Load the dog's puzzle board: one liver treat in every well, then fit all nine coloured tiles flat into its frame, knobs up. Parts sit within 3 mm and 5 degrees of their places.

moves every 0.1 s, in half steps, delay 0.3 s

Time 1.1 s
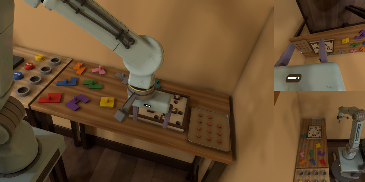C540 R511616357500600500404500528072e439525358

hold
B500495500
B500484500
B500469499
B500456499
B500447499
B500445499
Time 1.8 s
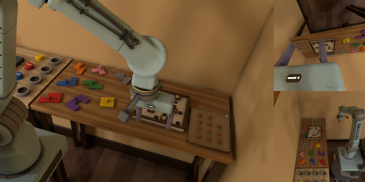C540 R513616357500600500404500528072e442525357

B500449499
B500457499
B500469500
B500485500
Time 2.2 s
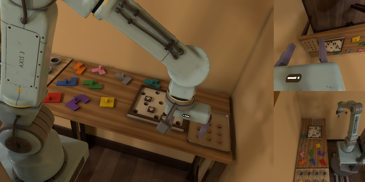C540 R534616350500600500404500528072e462525351

hold
hold
hold
hold
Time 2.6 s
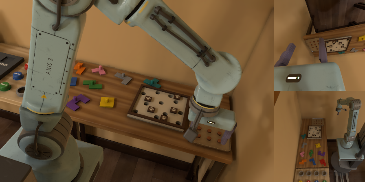C540 R548616346500600500404500528072e476525347

hold
R506508513500504500460
R515516529500510500460
R526526553500520500460
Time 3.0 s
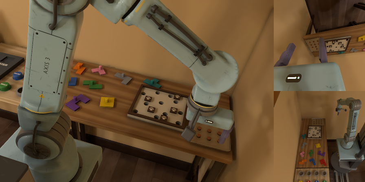C540 R547616347500600500404500528072e475525347

R534536573500528500470
R540548584500532500500
R543558589502532499500
R541566590502534499500
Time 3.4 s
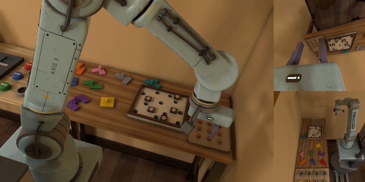C540 R551620355500600500408500538038e480526349

R542572592500534500500
R545576593500534500500
R544578591502534499500
R543580589502534499500
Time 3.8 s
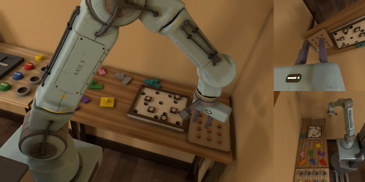C540 R561633374500600500420500560028e494532357

R544582591500534500500
R544580591500534500500
R544574591500534500500
R545566589502534499500
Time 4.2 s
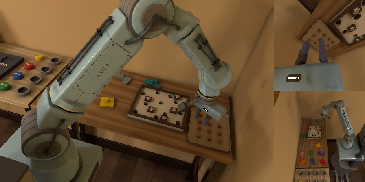C540 R570651394500600500437500578028e509544371

R543562589502534499500
R542552585500532500500
R540542578500530500500
R529530556500522500500
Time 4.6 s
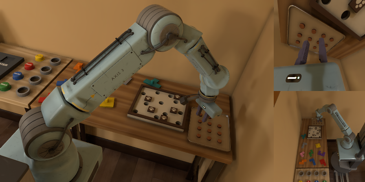C540 R580666414500600500459500591028e520561387

R519520534500514500500
R508508514
R503504503
hold
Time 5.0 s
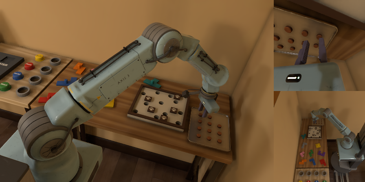C540 R587675429499600500477500597028e525578399

hold
R498510501
R495520504
R495522504
R499516502
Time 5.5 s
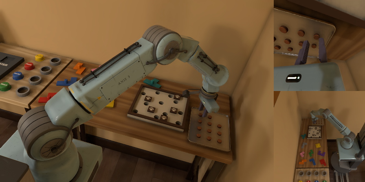C540 R587676430500600500478500598028e525580400

hold
R500504500502500499484
hold
hold
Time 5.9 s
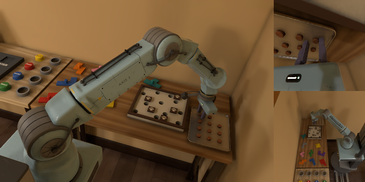C540 R587680430500600500478500598028e526582401

hold
R502498499500500500494
R502490499
R500480500
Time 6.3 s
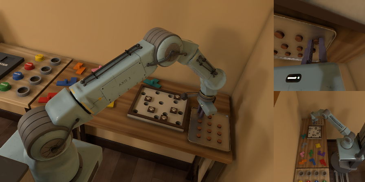C540 R587680430500600501478499598016e526582401

R500470500
R498464501498502501500
R489466499498508501500
R473474500500516500500
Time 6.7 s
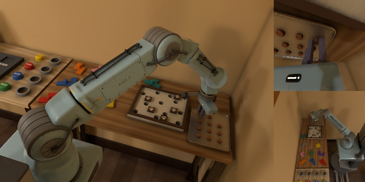C540 R587678430500600501478499598015e526581400

R449490498500532500500
R430500496498546501500
R424506496498552501500
R427506495500548500500
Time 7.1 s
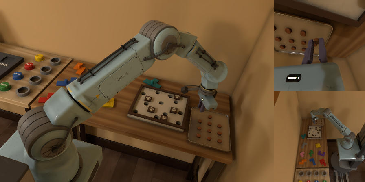C540 R585672430500600500482500598015e522575400

R444506496501536502500
R466506498499522502500
R487504500498510501500
R496500499
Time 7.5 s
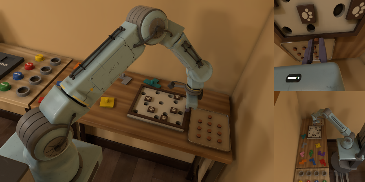C540 R569672429501600500520500598015e512566405

hold
hold
hold
hold
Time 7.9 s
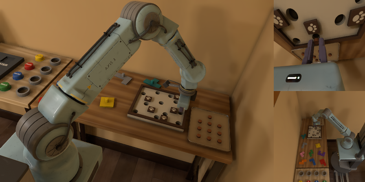C540 R565672429500600500530500595015e509565406

R500512500
R499522498
R499522498
R500514500
R500508500
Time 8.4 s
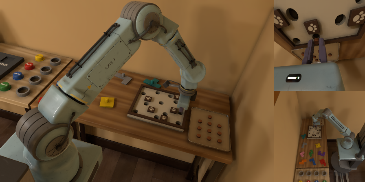C540 R565673429500600500530500595015e509565406

R500504500500500500510
R500502500500500500507
hold
hold
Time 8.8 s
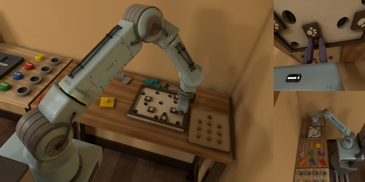C540 R565677429500600500530500595015e511567407

R500498500
R500490500
R502480501500500500506
R511476497500492500500
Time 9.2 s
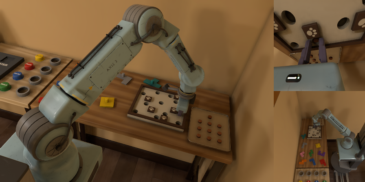C540 R565677429500600500530500595022e511568407

R522478491500482500500
R543490483502468499500
R560502478502454499500
R567512474500448500500
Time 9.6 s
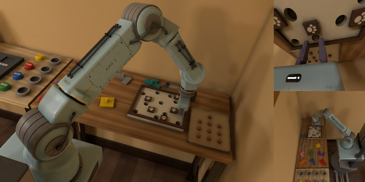C540 R565673429500600500527500596028e510566406

R563514475500450500500
R548514479502464499500
R530510487502478499500
R513506494
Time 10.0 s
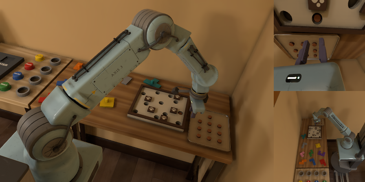C540 R577673424500600500497500600028e519569399

R504502499
R500500500499500498500
hold
hold
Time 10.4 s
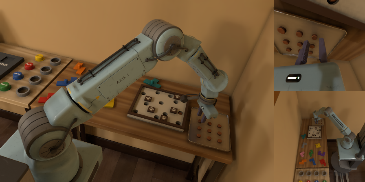C540 R584675421500600500478499597028e525574395

R499512496
R498522494
R501522496
R502516499
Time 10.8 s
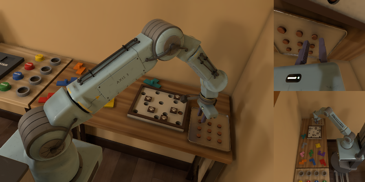C540 R584675421500600500477500597028e524574396

R500510500
hold
hold
R500500500500500500485
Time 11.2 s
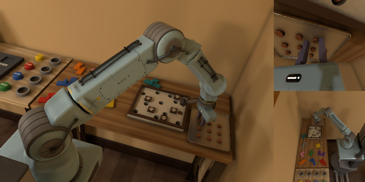C540 R584680420500600500478500597028e526576396

hold
hold
hold
R500500500500500500494
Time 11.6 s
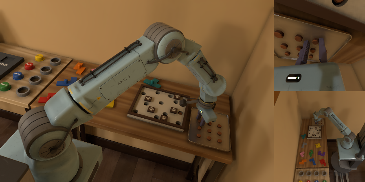C540 R584680420500600500478500597027e526576396

hold
R500498500
R500490500
R498480501
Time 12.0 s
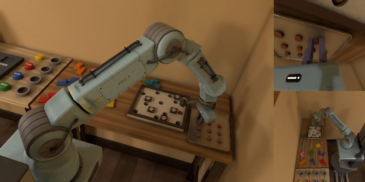C540 R584680420500600500478500597015e526576396

R487470498500496500500
R471464492500490500500
R444466486500482500500
R421478480498476501500
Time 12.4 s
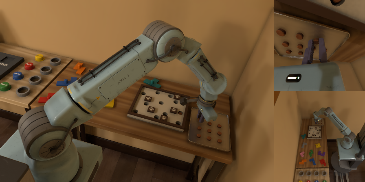C540 R584677420500600500477500597015e525575395

R412492478498474501500
R417502479500476500500
R437506485501482502500
R462504491501490502500
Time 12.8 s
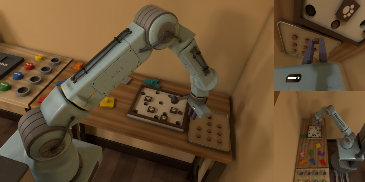C540 R570671416501600500464500593015e518563393

R482502497500494500500
hold
R500500500
hold
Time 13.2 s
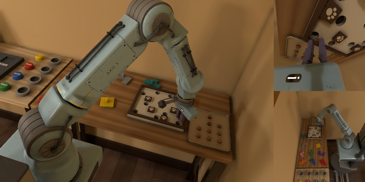C540 R559672414500600500453500588015e514557390

R499502498
R501508496
R500512494
R500512494
R499510498
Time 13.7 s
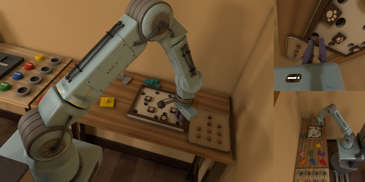C540 R558672413500600500453500588015e513556390

R500506500
R500504500500500500510
R500502500500500500507
hold
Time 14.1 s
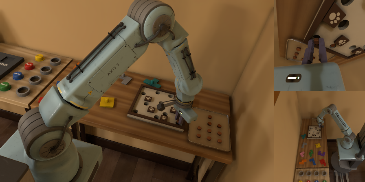C540 R559675412500600500453500588015e515558390

hold
R500498500
R500492500
R502488501500500500506
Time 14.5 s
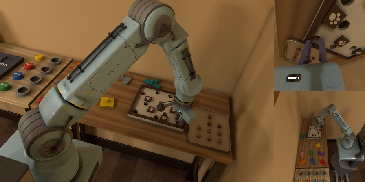C540 R558675413500600500453500588022e515558391

R516488499
R541494496
R577504492
R603512490500502500500
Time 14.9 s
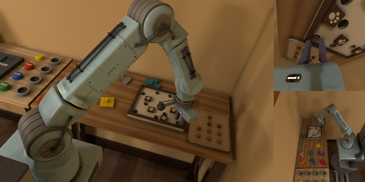C540 R559674413500600500453500588022e514557390

R588514493
R555510494
R524504497
R508502500
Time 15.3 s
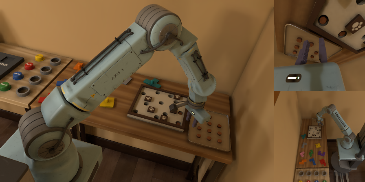C540 R570674411500600500453500588028e521564388

hold
hold
hold
hold
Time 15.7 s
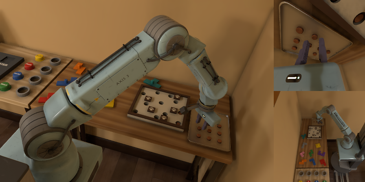C540 R581676410500600500453500588028e525568388

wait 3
R499512498
R500522494
R503524495
R501516498
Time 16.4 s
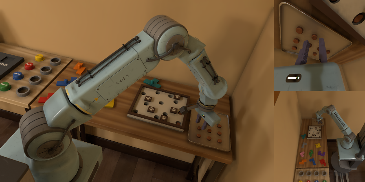C540 R581676410500600500453500588028e525568388

R500510500
R500504500500500500485
hold
R500500500
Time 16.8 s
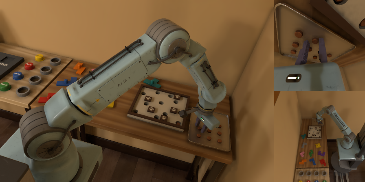C540 R581680410500600500453500588028e527570388

hold
R500498500500500500494
R500490500
R498480501500498500500
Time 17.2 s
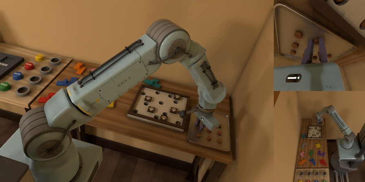C540 R581680410500600500453500588016e527571388

R491470511500492500500
R481464529500482500500
R467466556500466500500
R452474577500450500500
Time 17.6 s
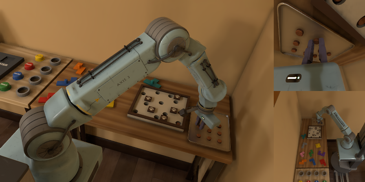C540 R581678410500600500453500588015e526569388

R443488590500442500500
R442498592500442500500
R443506590500442500500
R449508582502448499500
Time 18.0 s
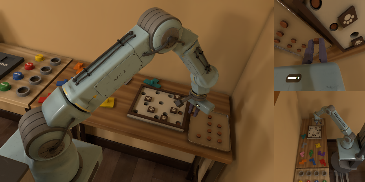C540 R574671421500600500433500574015e521565391

R462506561502462499500
R477504536500476500500
R490502516500488500500
hold
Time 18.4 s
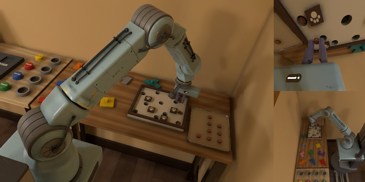C540 R562672440500600500408500540015e516566399

hold
R500500500
R500502500
R499510498
R501520496
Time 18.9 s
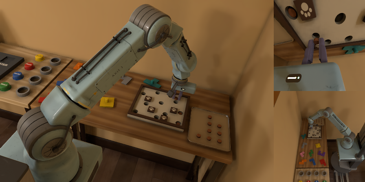C540 R559673445500600500404500529015e515567401

R501522496
R502516499
R500508500
R500504500500500500510
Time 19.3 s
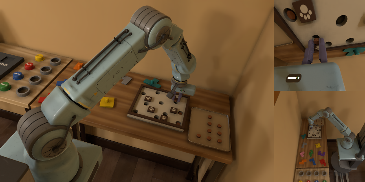C540 R559676444500600500404500529015e516568401

R500502500500500500507
hold
hold
R500498500
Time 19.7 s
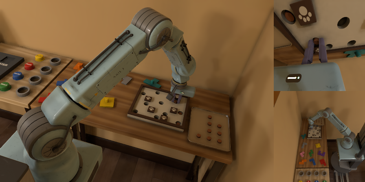C540 R559677444500600500404500530018e517569402

R498490501
R498480499500500500506
R502476487500504500500
R512478471500510500500
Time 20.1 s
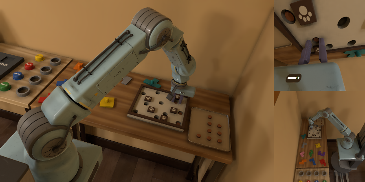C540 R559677444500600500404500530022e517569402

R524488447500518500500
R532496426500524500500
R536498412500530500500
R538500409500532500500
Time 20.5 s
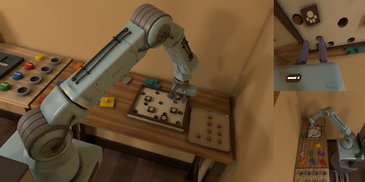C540 R560673441500600500406500533028e516566399

R539504407500532500500
R539508407500530500500
R536512412500530500500
R535514421500528500500
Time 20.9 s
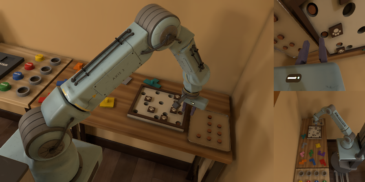C540 R568672421500600500416500554028e519563390

R524514441500520500500
R514510464498512501500
R506504484
R503502495500502500500
